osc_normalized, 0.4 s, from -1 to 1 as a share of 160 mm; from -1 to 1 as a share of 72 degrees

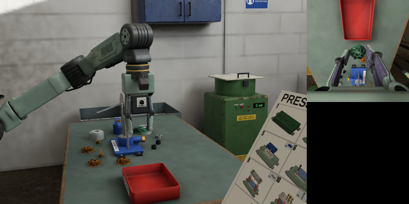R 709 -275 149, 0 1 -100, -100 -4 0, 44. Base. Camera 582 -1113 370, 19 96 -18, 98 -20 -3

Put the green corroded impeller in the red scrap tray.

[0.033, -0.480, -0.268, 0.000, 0.000, 0.000, 0.42, 0.000, 0.000, 0.000]
